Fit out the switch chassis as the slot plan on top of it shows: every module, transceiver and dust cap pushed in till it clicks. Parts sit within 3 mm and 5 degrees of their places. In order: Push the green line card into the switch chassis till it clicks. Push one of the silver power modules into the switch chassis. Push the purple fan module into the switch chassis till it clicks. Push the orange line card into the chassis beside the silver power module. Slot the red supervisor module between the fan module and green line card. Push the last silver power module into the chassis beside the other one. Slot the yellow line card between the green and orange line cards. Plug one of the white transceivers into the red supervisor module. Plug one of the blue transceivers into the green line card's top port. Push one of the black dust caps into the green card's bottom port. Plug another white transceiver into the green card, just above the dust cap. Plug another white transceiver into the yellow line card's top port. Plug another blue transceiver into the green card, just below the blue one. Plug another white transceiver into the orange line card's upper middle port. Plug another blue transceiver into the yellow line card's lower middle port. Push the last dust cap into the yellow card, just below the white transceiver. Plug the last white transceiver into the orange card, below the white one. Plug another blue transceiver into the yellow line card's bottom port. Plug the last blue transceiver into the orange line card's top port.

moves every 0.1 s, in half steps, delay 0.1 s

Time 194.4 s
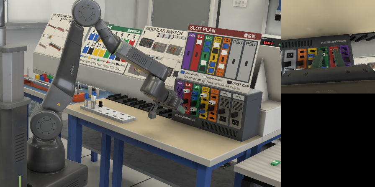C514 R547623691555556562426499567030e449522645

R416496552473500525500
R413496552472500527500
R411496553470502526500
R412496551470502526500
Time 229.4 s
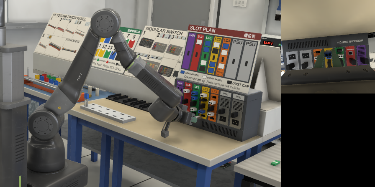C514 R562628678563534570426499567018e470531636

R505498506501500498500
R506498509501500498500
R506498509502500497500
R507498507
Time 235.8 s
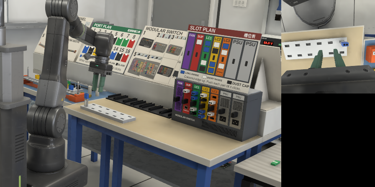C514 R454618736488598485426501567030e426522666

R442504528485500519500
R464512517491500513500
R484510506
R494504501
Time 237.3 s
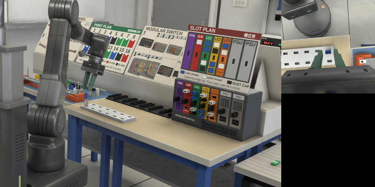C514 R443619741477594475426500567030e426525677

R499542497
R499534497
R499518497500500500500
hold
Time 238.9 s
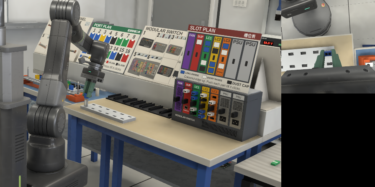C514 R443626741477594475426500567018e427527680

R536456476511500491500
R558472462516500487500
R572486452520500482500
R583494445522500479500
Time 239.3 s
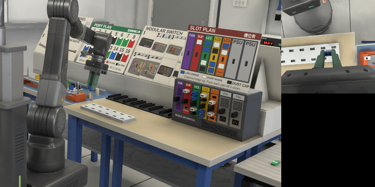C514 R451617737482597482426499567018e426523670

R589492440524500475500
R592492439524500475500
R592492439527500475500
R594492441527500475500
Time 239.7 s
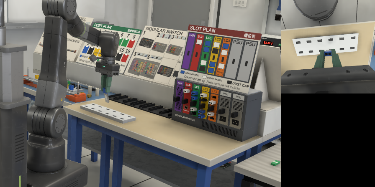C514 R469616725498600499426499567018e425519654

R592492439524500475500
R593492442524500475500
R593490442524500475500
R592488439525500474500
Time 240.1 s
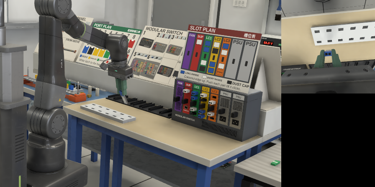C514 R489614712515597518426499567018e422518642

R592490439525500474500
R592490439524500475500
R593488442526502476500
R594488441526502476500
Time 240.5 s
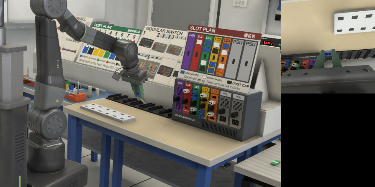C514 R509612700531588535425500567018e419518638

R592488439524500475500
R592486439524500475500
R589488440526502476500
R589486440526502476500
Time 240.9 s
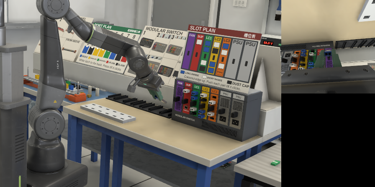C514 R528610687545573551425500567018e424518639

R589486440524500475500
R589484440524500475500
R588484442526500476500
R581484446525500478500
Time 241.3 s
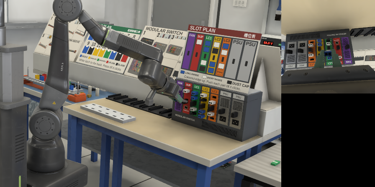C514 R548607674556554562426500567018e438519639

R571488459520500482500
R563490485515500486500
R558494511508500491500
R544496525503500495500
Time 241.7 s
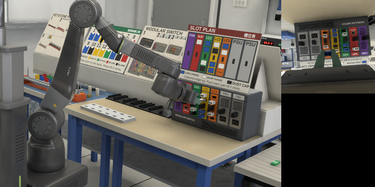C514 R564605665562537569426500567018e454524634

R528498526
R512498518
hold
hold
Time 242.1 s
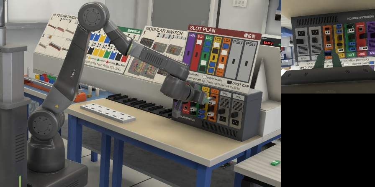C514 R571604670563534570426500567018e460526635

hold
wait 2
R496498502
hold
hold
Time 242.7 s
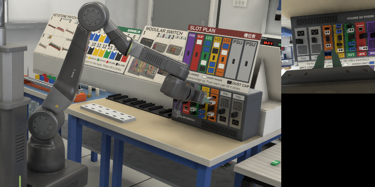C514 R571604670563534570426500567018e459526635

hold
R499498502
R502498504
R504498508
R506498509
R506498509501500498500
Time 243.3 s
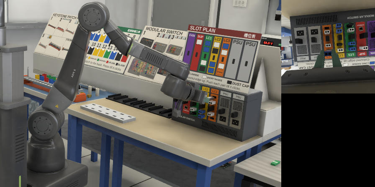C514 R572604671563534570426500567018e460526636

R506500509
R506500509
R506498509
R506498509
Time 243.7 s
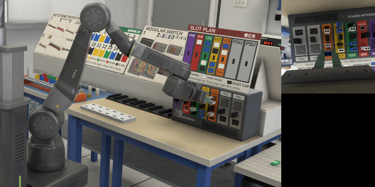C514 R573604673563534570426500567018e461526636

R506498509
R504498508
R504498508
R504500508
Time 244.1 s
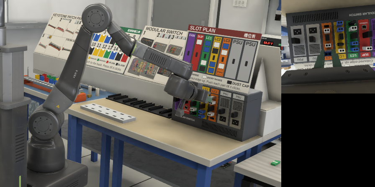C514 R575604675563534570426500567018e462527637

R506500509
R506498509
R506498509
R506498509
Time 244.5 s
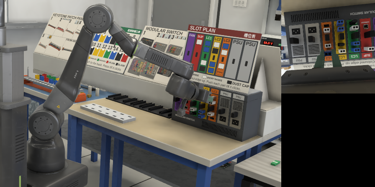C514 R577604676563534570426500567018e464527638

R506498509
R505498511
R507498512
R508498510
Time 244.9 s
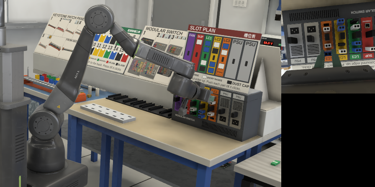C514 R578604678563534570426500567018e464528638

R508498510
R509500511
R511500515
R511498515
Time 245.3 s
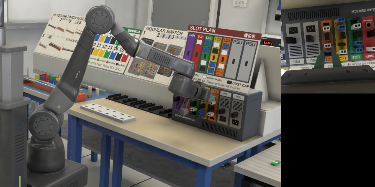C514 R579604679563534570426500567018e466528639

R511498515
R510498514
R510500514
R510500514
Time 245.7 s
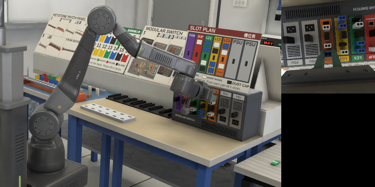C514 R581604681563534570426500567018e467529640

R510498514
R508498513
hold
hold
